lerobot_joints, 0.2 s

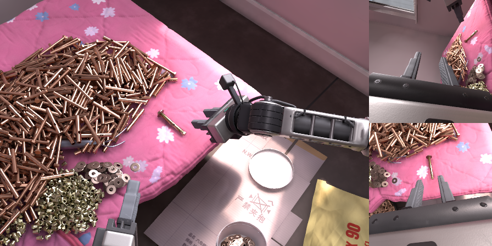R joints 43 49 -50 97 33 -58 42, 590 -274 122, 71 2 -71, 3 -100 0, 32. L joints 45 40 -64 104 32 -3 -68, 521 -1 238, 57 -82 0, 4 2 -100, 40. Torso joints 26. Camera 238 197 972, 37 -42 -83, -72 -69 3
{"right_j1.pos": 43.2, "right_j2.pos": 48.7, "right_j3.pos": -50.0, "right_j4.pos": 97.1, "right_j5.pos": 33.3, "right_j6.pos": -58.5, "right_j7.pos": 41.7, "right_grip.pos": 29, "left_j1.pos": 45.0, "left_j2.pos": 39.7, "left_j3.pos": -63.8, "left_j4.pos": 104.4, "left_j5.pos": 32.5, "left_j6.pos": -2.5, "left_j7.pos": -68.2, "left_grip.pos": 36, "t1.pos": 25.7}

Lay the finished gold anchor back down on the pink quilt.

{"right_j1.pos": 43.0, "right_j2.pos": 49.6, "right_j3.pos": -49.7, "right_j4.pos": 98.4, "right_j5.pos": 33.8, "right_j6.pos": -59.1, "right_j7.pos": 41.8, "right_grip.pos": 29, "left_j1.pos": 45.0, "left_j2.pos": 39.7, "left_j3.pos": -63.8, "left_j4.pos": 104.4, "left_j5.pos": 32.5, "left_j6.pos": -2.6, "left_j7.pos": -68.2, "left_grip.pos": 36, "t1.pos": 25.7}
